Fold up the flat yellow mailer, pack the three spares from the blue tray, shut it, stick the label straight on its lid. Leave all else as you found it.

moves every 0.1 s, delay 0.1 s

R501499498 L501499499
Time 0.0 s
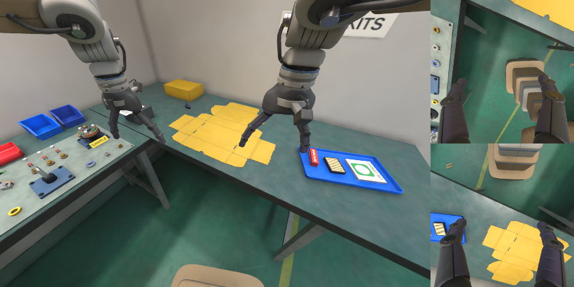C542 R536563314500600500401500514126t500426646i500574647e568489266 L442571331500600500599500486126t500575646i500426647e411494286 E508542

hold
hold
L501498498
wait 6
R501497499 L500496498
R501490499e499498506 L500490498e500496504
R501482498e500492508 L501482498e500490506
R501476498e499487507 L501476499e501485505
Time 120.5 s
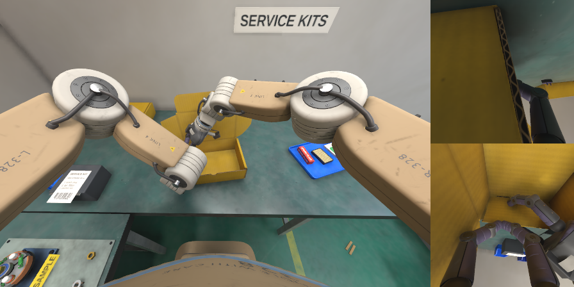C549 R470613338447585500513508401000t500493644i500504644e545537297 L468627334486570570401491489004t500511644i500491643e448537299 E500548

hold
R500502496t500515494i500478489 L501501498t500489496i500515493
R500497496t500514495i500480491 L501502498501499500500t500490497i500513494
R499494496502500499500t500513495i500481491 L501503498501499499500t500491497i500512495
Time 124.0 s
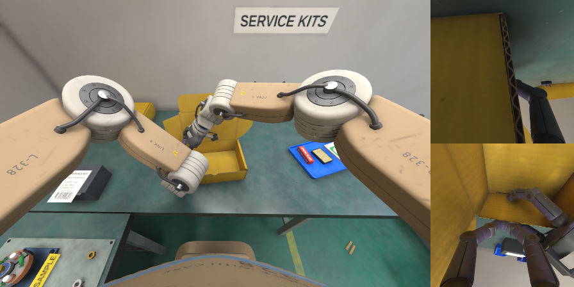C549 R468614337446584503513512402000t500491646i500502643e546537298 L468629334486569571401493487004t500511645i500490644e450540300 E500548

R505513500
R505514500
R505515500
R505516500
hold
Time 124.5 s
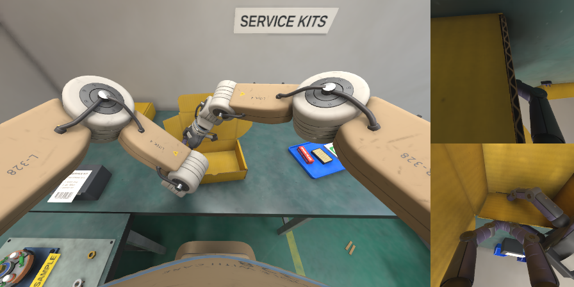C548 R467614337446584503513512402000t500491646i500501643e546538298 L468629335486569571401493487004t500511645i500490644e450540300 E500548

hold
hold
R506516500
hold
R506517500
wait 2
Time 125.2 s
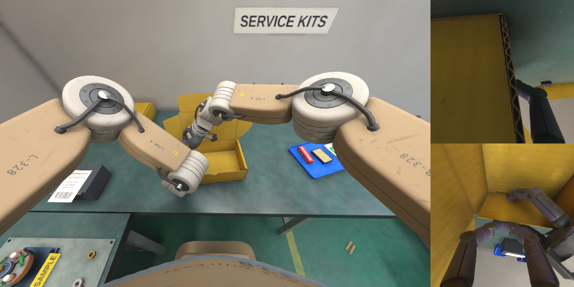C548 R467614337446584503513513402000t500490646i500500642e546538298 L468629335486569571401493486004t500511645i500490644e450540300 E500548

R505507501t500520490i500481491
R506498501t500527485i500472483 Lt500490496i500508497
R506494500i500470481
R506492499 L501501498
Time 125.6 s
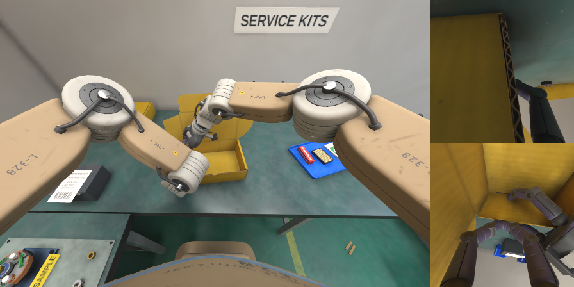C549 R468613337447585503513512402000t500492646i500501644e546536297 L468629334486569571401493486004t500511645i500490644e451540299 E500548

R506493499t500526485i500469479
R504496499
R502500498
R501502498
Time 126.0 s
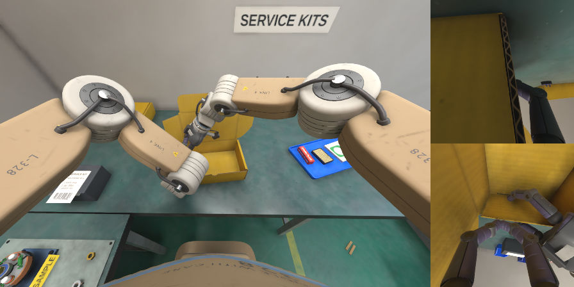C549 R469612337447585503513512402000t500492646i500501644e547535298 L468629334486569571401493487004t500511645i500490644e450540299 E500548

hold
hold
R501499499 L500499499
hold
Rt500525485i500470479
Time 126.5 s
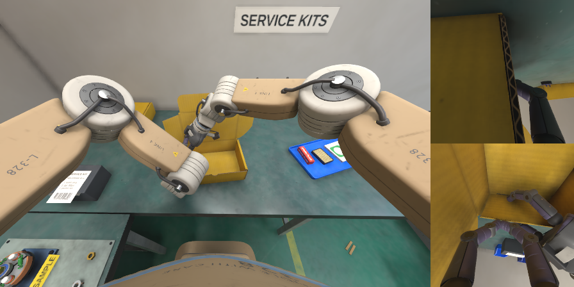C549 R469612337447585503513512402000t500492646i500501644e548535298 L468629334486569571401493487004t500511645i500490644e450540299 E500548

Rt500524485i500471479
Rt500523485 L501499499
Rt500519488i500477484
R501500498501500500500t500512492i500486491 L502501499
R501501498t500506496i500496497 L502502499
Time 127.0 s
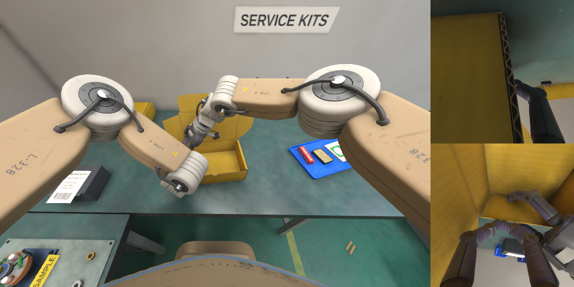C549 R469612337447585504513512402000t500491645i500501643e548535298 L468629334486569571401493487004t500510645i500490644e450540299 E500548

R501502499t500500499i500504501 L502502499499499500500
R501504499t500500499
R501505499t500501499i500501501
R501507499t500511495i500486493 L502502499500500500500
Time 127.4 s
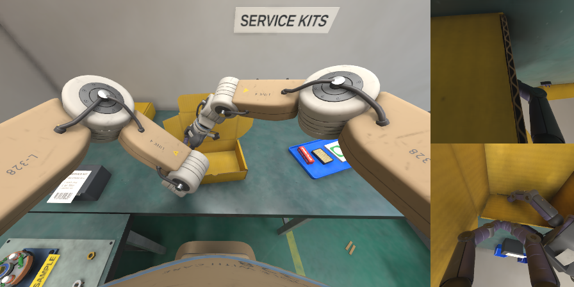C549 R469613337447585504513513402000t500490644i500504644e548535298 L468629334485569571401493486004t500510645i500490644e450540299 E500548

R501508499t500520489i500474483
R501510498t500523487i500470480
R501511497t500523488
R502512496i500470481
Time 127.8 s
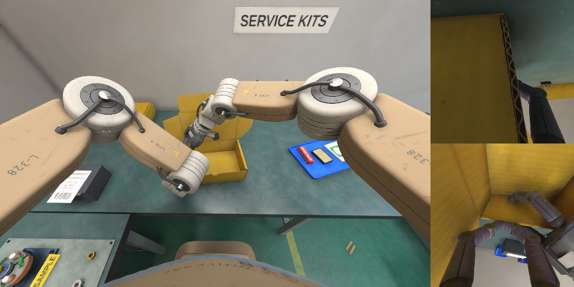C549 R469613338446584505513514402000t500492643i500502643e548536298 L468629334485569571401493486004t500511645i500490644e450540299 E500548

Rt500523489 L501501499
hold
Ri500469480
Rt500523488
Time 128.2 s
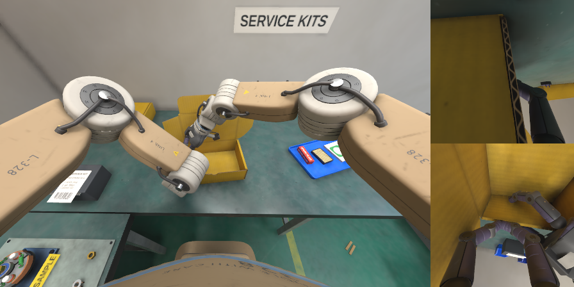C549 R469613338446584505513514402000t500493643i500503643e548536299 L468629334485569571401493486004t500510645i500489644e450540299 E500548

R501511496
Rt500524488i500468480 L500499499
hold
hold
Ri500467479
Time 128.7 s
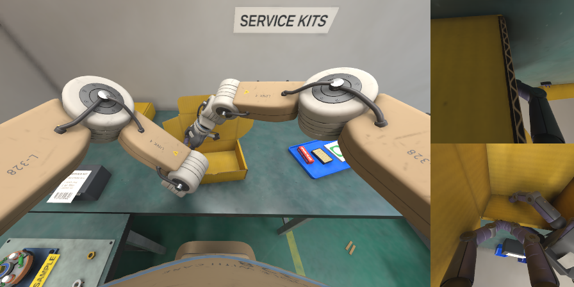C549 R469613338446584505513514402000t500493644i500503644e548536299 L468629334485569571401493486004t500510645i500489645e450540300 E500548

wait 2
Rt500523487i500468479
Ri500469479
Rt500522487
R501506496t500517489i500475483 Lt500495498i500505499
R502495496t500496498i500499497 Lt500499500i500501500
R511485495499500496500t500473501i500529503 Lt500502500i500498500
R524477494501501494500t500467502i500541504 Lt500504500i500496500
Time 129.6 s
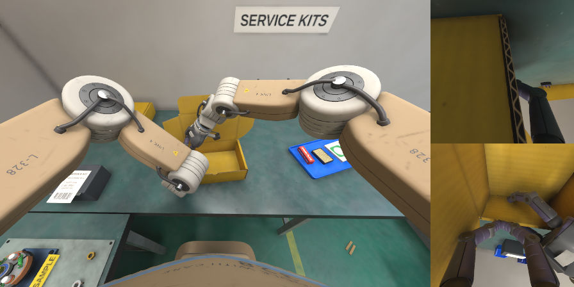C549 R471611336448586504513513402003t500486644i500506643e550533298 L468629333485569570401493486007t500511645i500488645e450540299 E500548

R537478492501506492500t500466501i500536503 L500495498499500499500t500513500i500488500
R546481490500514493500t500478499i500520500 L500488499496500497500t500515501i500484501
R550485490497523495500t500493499i500506499 L499478498492500494500t500511501i500489501e474470504
R549490491495530498500t500503501i500501500 L499467496487500492500i500495501e458458502
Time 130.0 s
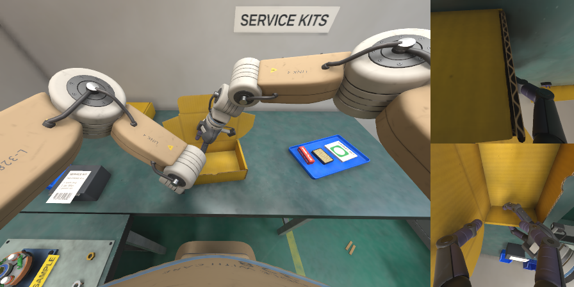C549 R486604334457589512500513401070t500453645i500540647e560525299 L468626333487573567401496486031t500524646i500476646e447537299 E500548

R548493491495534500500t500507501i500499500 L498457492483505492500e444453497
R548494491495536501500t500506501 L496451486482513493500e435453489
R548495491494537501500i500499500e532494494 L496452480484519496500e438462484
R548495492494537501500t500502500i500499500 L496459478488523499500e450472482
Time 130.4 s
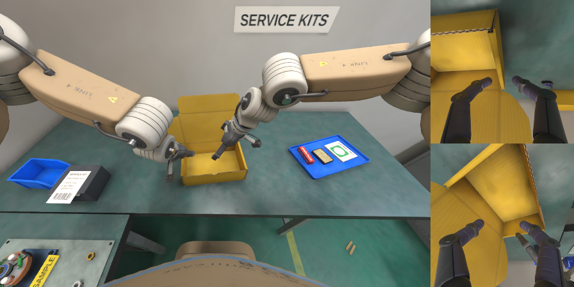C549 R507602331465591525452506413064t500459646i500540647e578522298 L467609329502587550400504497036t500526646i500474646e427518298 E500548

R545495493495535501500 L495473480492524503500e464484486
R539495494495530501500t500501500i500499500 L494487486495524506500e476494491
R528497495496522500500t500501500i500499500 L493495490498526507500e481499493
R512498498 L491498490499530508500
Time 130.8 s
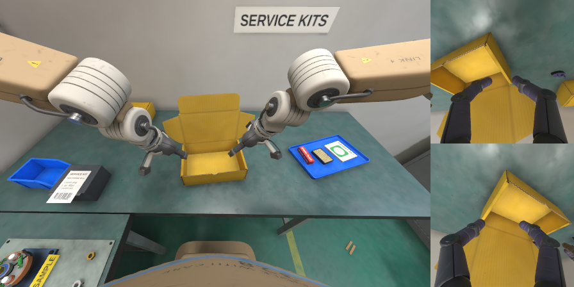C549 R525600329477592532417499444062t500461646i500539647e590519296 L465600322512592538405500531036t500526646i500474646e411510292 E500548

R502499499500503499500i500499500 L489498488499533509500
L490498488500534510500
R500499498500500500500 L491498489500534510500
L491498488499534510500
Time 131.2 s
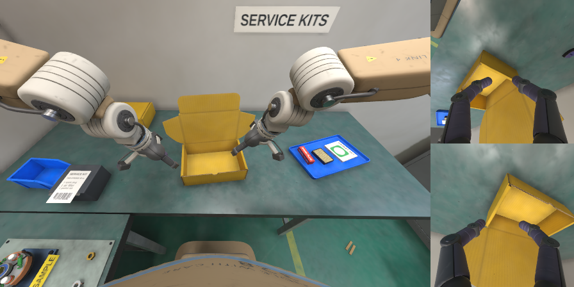C549 R526600329479592533414499448061t500461646i500539647e590518295 L461599317516594530431489571036t500526646i500474646e403510289 E500548

L491497488499534510500e492496494
L491497488500534510500e495494495
L491498489500532509500e497496496
L492498490499528508500
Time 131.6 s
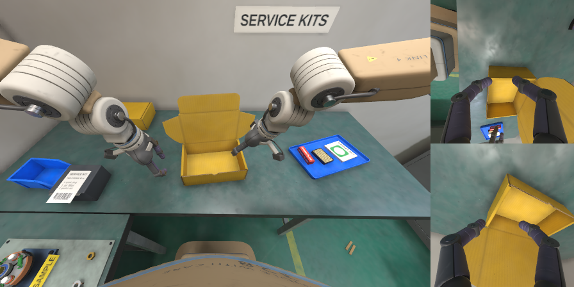C549 R526600329479592532414499448061t500461646i500539647e590518295 L457599312516596521475483595036t500526646i500474646e399508286 E500548

L495498493499520506500
L498498497500509503500
hold
L501499499
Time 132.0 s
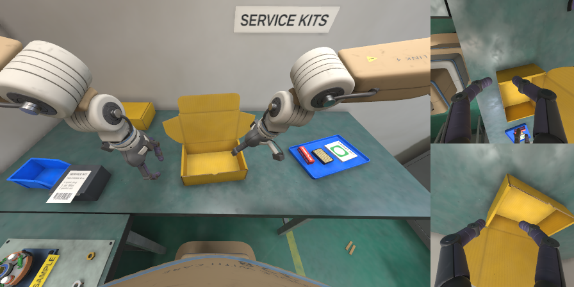C549 R526600329479592532414499448061t500461646i500539647e590518295 L455599310514598517499483598036t500526646i500474646e399507285 E500548

hold
hold
B500499501
B500490511
B501476527
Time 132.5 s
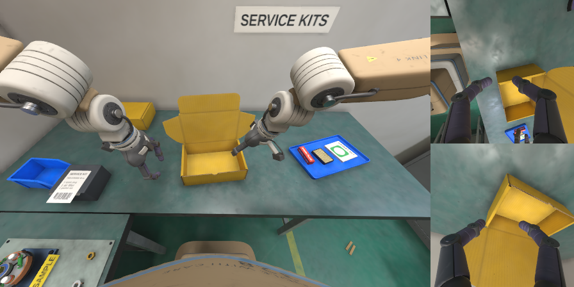C549 R527600329479592532414499448061t500461646i500539647e591518295 L456599310514598517499483598036t500526646i500474646e399507285 E500548

B503464540
B503460544
B502467535
B501481520
